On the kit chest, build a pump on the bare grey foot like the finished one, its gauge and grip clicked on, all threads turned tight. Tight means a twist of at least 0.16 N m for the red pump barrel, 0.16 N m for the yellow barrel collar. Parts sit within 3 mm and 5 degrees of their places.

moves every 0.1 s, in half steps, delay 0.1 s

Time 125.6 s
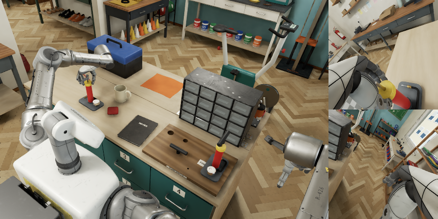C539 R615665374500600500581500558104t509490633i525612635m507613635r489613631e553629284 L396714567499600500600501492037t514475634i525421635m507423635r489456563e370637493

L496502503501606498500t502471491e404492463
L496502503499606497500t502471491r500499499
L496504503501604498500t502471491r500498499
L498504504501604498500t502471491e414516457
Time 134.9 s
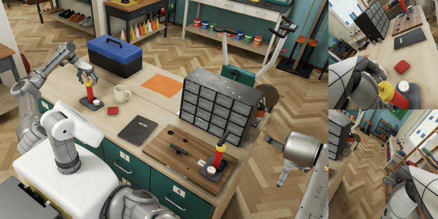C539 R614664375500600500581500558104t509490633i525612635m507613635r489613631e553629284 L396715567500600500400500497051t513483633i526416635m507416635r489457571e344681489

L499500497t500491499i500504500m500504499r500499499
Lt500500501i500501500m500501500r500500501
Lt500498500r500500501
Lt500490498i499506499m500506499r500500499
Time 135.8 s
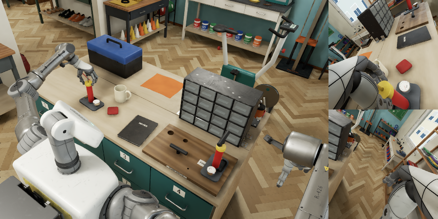C539 R614664375500600500581500558104t509490633i525612635m507613635r489613631e553629284 L396715566501600500400500494037t515474633i525422635m506420635r489457568e343681488

L499500497500516500500t503465487r500500497
L499502497500522500500t502471491i499514497m500517495r500499497
L501504498500526500500t502472491r500499497
L501504498500526500500t502468489i498516496m501519494r500499497
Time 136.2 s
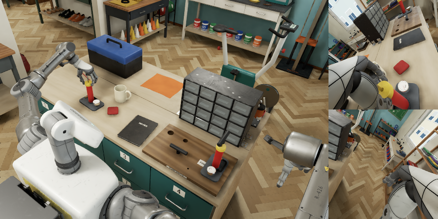C539 R614664375500600500581500558104t509490633i525612635m507613635r489613631e553629284 L396715566501600500400501504036t515474633i525423635m505421635r489456564e346681490

L501506498500520500500t503464487i498518495m501520493
Lt503464487r500499498
Lt503464487
Lt503464487r500498499
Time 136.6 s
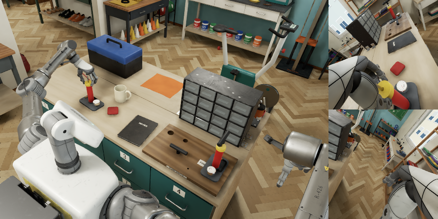C539 R614665375500600500581500558104t509490633i525612635m507613635r489613631e553629284 L396715567501600500401501516036t515474634i526423635m505422635r489455561e350681492

L500504496t502464487
Lt501481495i499509498m501510497r500499500
Lt500499500i500501500m500501500r500501500
Lt500501500i500499500m500499500
hold
Lt500500499i500499500m500499500
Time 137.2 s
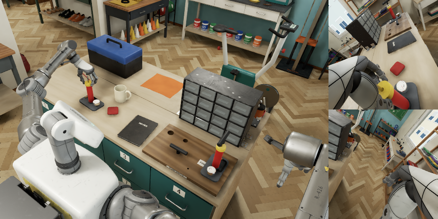C539 R614665375500600500581500558104t509490633i525612635m507613635r489613631e553629284 L396715566501600500401501517040t514477634i526422635m504421635r489454560e350681492

Li500498500m500499500
Lt499504500i500495500m500495500r500500501
Lt498509500i500492500m501490500r500502505
Lt498510500i500493500m502491500r500501506
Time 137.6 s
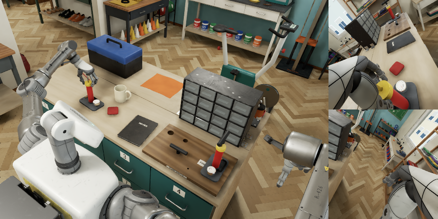C539 R614664375500600500581500558104t509490633i525612635m507613635r489613631e553629284 L396716566501600500401501517045t514479633i526418635m505417635r489455561e350681492

Lt499506500m502496500r500501506
Lt500501500m501501500r500500506
Lr500501505
L499488497t500502500i500497500m500499500
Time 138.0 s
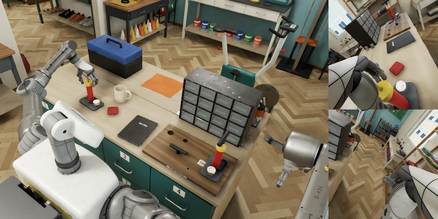C539 R614664375500600500581500558104t509490633i525612635m507613635r489613631e553629284 L396716566501600500402501517058t513486633i526413635m506412635r489456569e350681492

L499470497
L499446497
L499420497
L507406490500494500500t501495500i500504500m500504500
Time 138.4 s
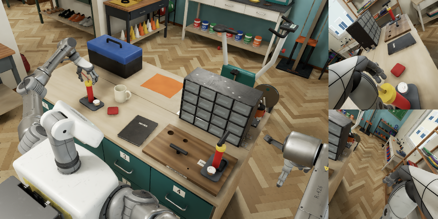C539 R614664375500600500581500558104t509490633i525612635m507613635r489613631e553629284 L396707567501600500402501517062t512488633i526410635m506410635r489457571e352676494

L525408479502484501500t501494501i500505500m500507500
L546438461502478501500i500505500m500505500e467480485
L568482445500476500500t501496500i500505500m500505500
L582514435498478499500t501496500i500505500m500504500
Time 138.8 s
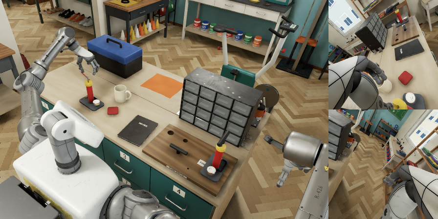C539 R614665375500600500581500558104t509490633i525612635m507613635r489613631e553629284 L404692561500600501400500505051t513483634i526415635m506416635r489457571e346672490

L587526433499480497500i500505500
L587528433499480497500t500497500i499502500m500501500
L586526432499480497500t501485498i499507499m500507499r500499498
L586526432499480497500t500499500i500501500m500501500r500500501
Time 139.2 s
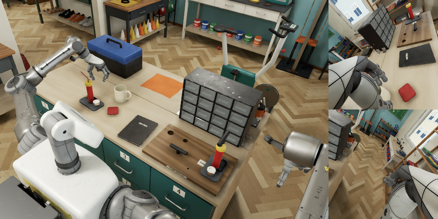C539 R614665375500600500581500558104t509490633i525612635m507613635r489613631e553629285 L420696549499600501400499491043t514479634i526420635m506420635r489457571e341675488

L586528432499480497500t500492498i500505499m500505499r500500499
L587528433499480497500t499507501i500497501m500497501r500500501
L587526435499480497500
L585524434499480497500r500500501
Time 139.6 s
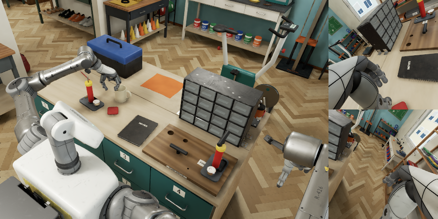C539 R614665375500600500581500558104t509490633i525612635m507613635r489613631e553629285 L442703533500600500404500474035t515474633i525423635m506423635r489457571e344680489

L585524434501480498500
L585524434500480500500
L585524434498480499500
L585524434499480497500
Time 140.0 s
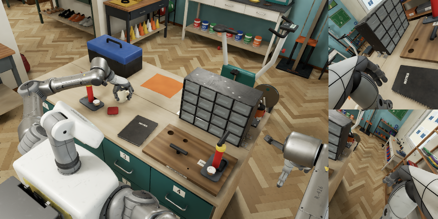C539 R615665375500600500581500558104t509490633i525612635m507613635r489613631e553629285 L461708519500600500409500459041t514478634i525421636m506421636r489457571e357686495

L584526436501480498500
L582524435500480500500
L582524435500480500500
L585524434501480498500
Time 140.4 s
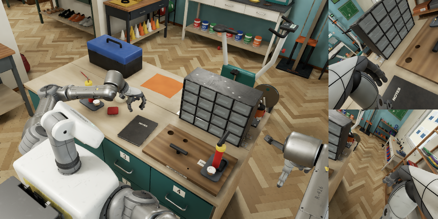C539 R615665375500600500581500558104t509490633i525612635m507613635r489613631e553629284 L477713506500600500415500447042t514478634i525421636m506421636r489457571e371692499

L585524434501480498500
L582524435500480500500
L582524435500480500500
L584524436500480500500e616516482
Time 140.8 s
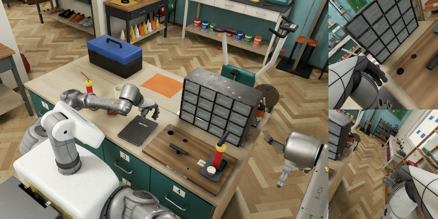C539 R615665374500600500581500558104t509490633i525612635m507613635r489613631e553629284 L499719490500600500426500433042t514478634i525421636m506421636r489457571e403700499

L584524436501480498500e615510475
L581522437501482498500
L576522438500482500500
L563518450500484500500
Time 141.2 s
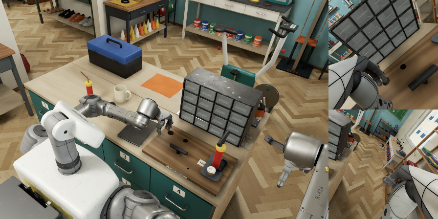C539 R615665374500600500581500558104t509490633i525612635m507613635r489613631e553629284 L518725476500600500437500423042t514478634i525421636m506421636r489457571e427702492

L545512463501488498500
L526506477
hold
L498500499
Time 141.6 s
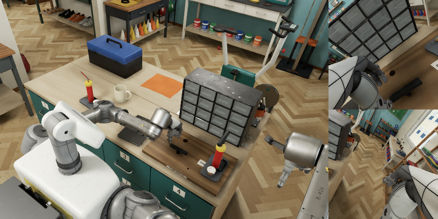C539 R615665374500600500581500558104t509490633i525612635m507613635r489613631e553629284 L527728469500600500443500418042t514478634i525421636m506421636r489457571e436704488

hold
hold
L509510491500498500500
L520522483
